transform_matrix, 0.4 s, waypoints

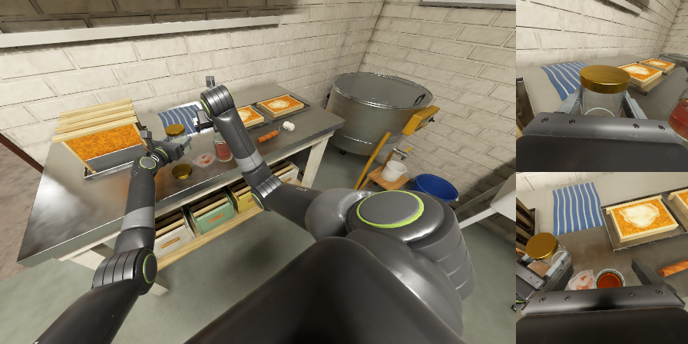R 680 -217 137, 69 -12 -72, -17 -98 0, 110. L 783 -93 67, 73 -67 -13, -68 -74 0, 71. Camera 125 -45 478, 58 -38 -73, -54 -84 0
right matrix: 0.705 -0.175 0.687 0.680 -0.123 -0.985 -0.123 -0.217 0.698 0.002 -0.716 0.137; gripper: 0.110
left matrix: 0.093 -0.676 0.731 0.783 -0.089 -0.737 -0.670 -0.093 0.992 -0.003 -0.129 0.067; gripper: 0.071

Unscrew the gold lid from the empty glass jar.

right matrix: 0.611 -0.187 0.769 0.648 -0.113 -0.982 -0.149 -0.228 0.783 0.004 -0.621 0.130
left matrix: 0.089 -0.568 0.818 0.816 -0.057 -0.823 -0.565 -0.080 0.994 0.003 -0.105 0.062; gripper: 0.061
